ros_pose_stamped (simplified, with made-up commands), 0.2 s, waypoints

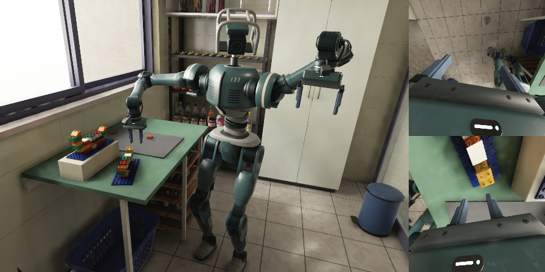R 374 -370 115, -1 1 -100, 49 -87 -1, 41. L 332 479 451, 0 0 -100, 0 -100 0, 110. Base. Camera 1264 641 679, -78 -51 -37, -56 83 4
right_pose: {position: {x: 0.3740, y: -0.3696, z: 0.1150}, orientation: {x: -0.967, y: -0.254, z: 0.002, w: 0.005}}
right_gripper: {position: 0.0415}
left_pose: {position: {x: 0.3323, y: 0.4790, z: 0.4507}, orientation: {x: 1.000, y: 0.000, z: 0.000, w: 0.000}}
left_gripper: {position: 0.1100}
base: {forward: 0.0000, left: 0.0000, turn_left: 0.000}

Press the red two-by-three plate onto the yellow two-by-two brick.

right_pose: {position: {x: 0.3306, y: -0.4156, z: 0.1080}, orientation: {x: -0.975, y: -0.220, z: 0.005, w: 0.008}}
right_gripper: {position: 0.0445}
left_pose: {position: {x: 0.3324, y: 0.4790, z: 0.4506}, orientation: {x: 1.000, y: 0.000, z: 0.000, w: 0.000}}
base: {forward: 0.0000, left: -0.0001, turn_left: 0.000}
